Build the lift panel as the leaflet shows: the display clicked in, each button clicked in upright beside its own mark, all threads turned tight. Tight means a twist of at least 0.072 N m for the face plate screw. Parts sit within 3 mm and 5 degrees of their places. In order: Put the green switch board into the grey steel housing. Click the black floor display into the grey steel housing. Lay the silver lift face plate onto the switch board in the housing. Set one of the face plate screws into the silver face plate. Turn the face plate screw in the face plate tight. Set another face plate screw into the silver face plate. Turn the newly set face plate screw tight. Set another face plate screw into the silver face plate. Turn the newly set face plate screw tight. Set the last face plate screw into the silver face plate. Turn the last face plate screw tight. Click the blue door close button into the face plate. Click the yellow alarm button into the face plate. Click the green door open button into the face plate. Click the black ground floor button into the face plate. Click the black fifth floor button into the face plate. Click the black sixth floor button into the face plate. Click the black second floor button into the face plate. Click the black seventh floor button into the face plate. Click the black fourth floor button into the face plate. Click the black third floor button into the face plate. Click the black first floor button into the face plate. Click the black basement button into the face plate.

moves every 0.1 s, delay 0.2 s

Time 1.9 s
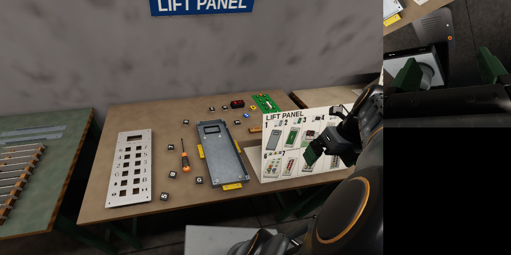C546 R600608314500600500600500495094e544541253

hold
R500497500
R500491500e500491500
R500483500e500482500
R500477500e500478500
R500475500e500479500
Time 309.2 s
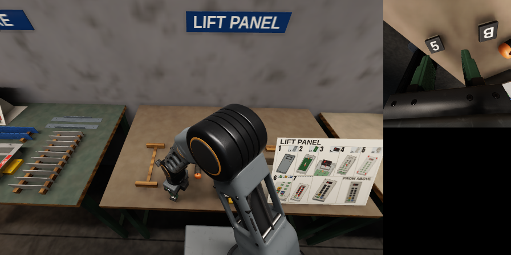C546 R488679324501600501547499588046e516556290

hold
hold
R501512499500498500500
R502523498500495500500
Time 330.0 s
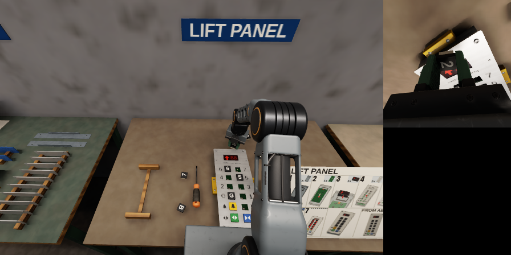C546 R558677377500600500596500471029e552567314

R489500454500448499500
R489500454499448499500
R489500455499449500500
R489501455499448500500
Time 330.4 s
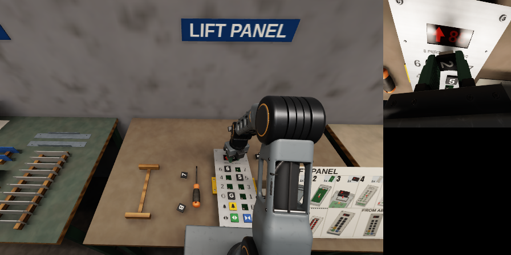C546 R553677357501600501588499548029e549558304

R489501454500448500500
R491500460500455500500
R493500470499466500500
R496500483499480500500
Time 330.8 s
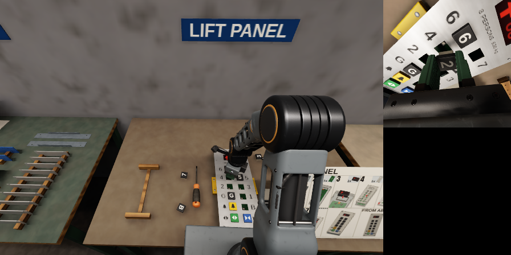C546 R548677337500600501530499595029e547551295

R499500493500491500500
R500500499500498500500
hold
hold
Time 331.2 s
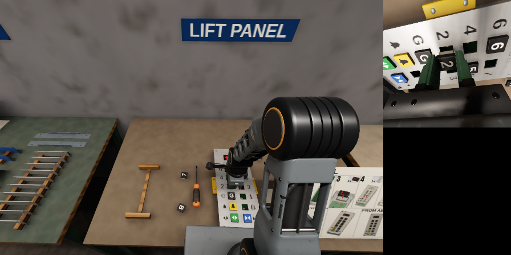C546 R547677330500600500504500600029e547550293

hold
R501505500
R501510500
R501512500
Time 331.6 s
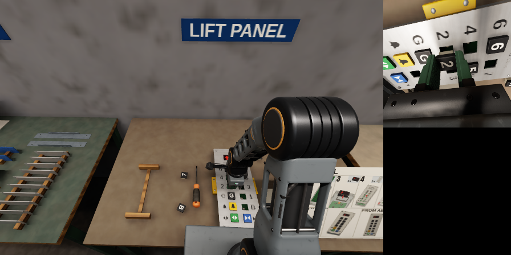C546 R547677331500600500504500600029e547551294

R501510500
R501509500500499500500
R500508500
R500506500
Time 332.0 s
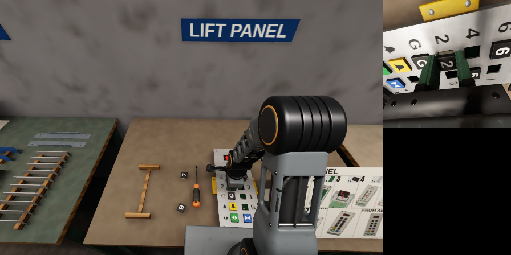C546 R547682330500600500504500600029e547553298

R500504500
R500505500
R500506500
hold
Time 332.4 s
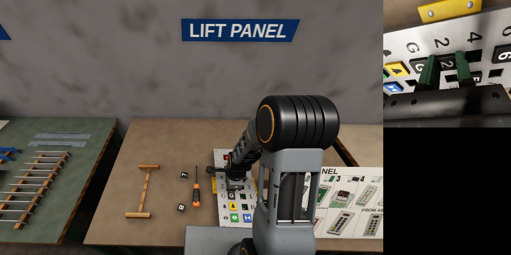C546 R547683331500600500503500600029e547554300

hold
R501503500501500500510
R501500500501500499504
R501499500
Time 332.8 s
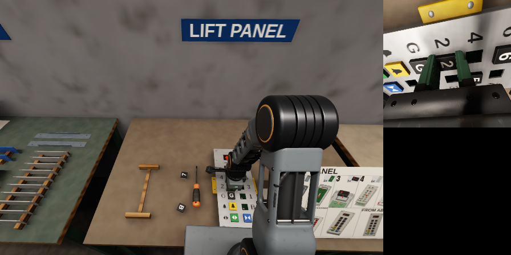C546 R547683330500600500503500600029e547554299

hold
R500500499500500500500
hold
hold
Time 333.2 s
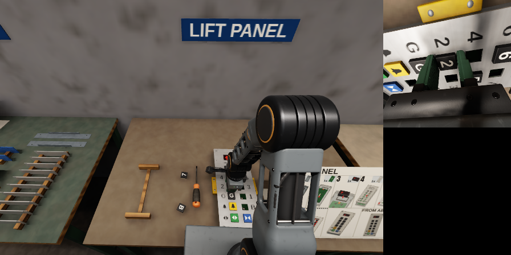C546 R547683330500600500503500600033e547554299

hold
R500490500
R498481501
R487483504500501500500
R472490509500502500513
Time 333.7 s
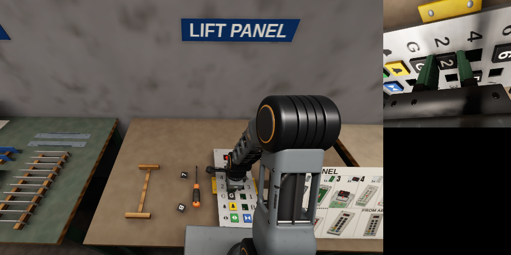C546 R547680330500600500503500600033e547552295

R456497515500503500500
R446501517500504500500
R441503519499505501500
R440503520500505501500
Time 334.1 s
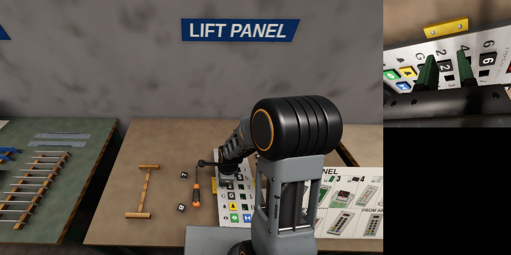C546 R533677335501600500507499600033e538553296

R441503520500505501500
R443503518500504501500
R455503514500503501500
R469502510500502501500
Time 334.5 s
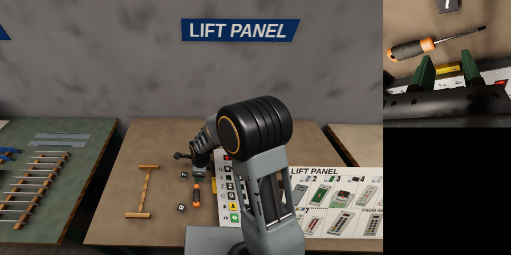C546 R508678344501600500514500599046e525559300

R485501505
R495500502500501500500
hold
hold
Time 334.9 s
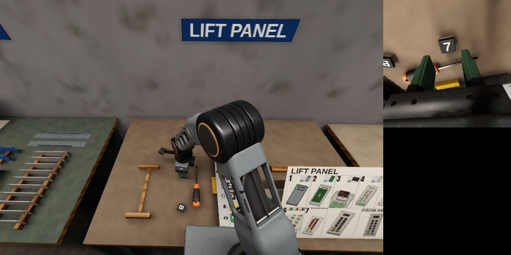C546 R496679348500600500517500599046e521561302

R500513500500499501500
R500524501
R500525501
R500520501
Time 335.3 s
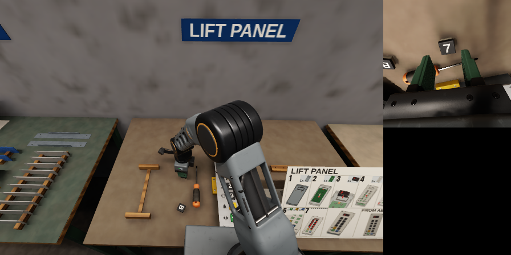C546 R496682348500600500517500599046e520564305

R500513500
R500508500
hold
hold
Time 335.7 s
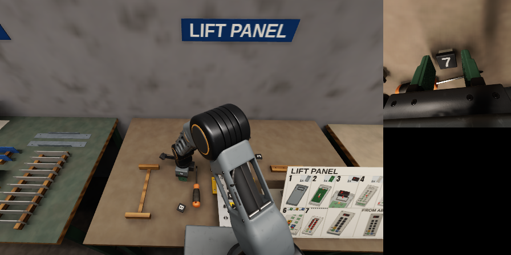C546 R496690348500600500517500599046e518568308

hold
R500500500500499500460
R500500500500499500460
R500500500500500500460
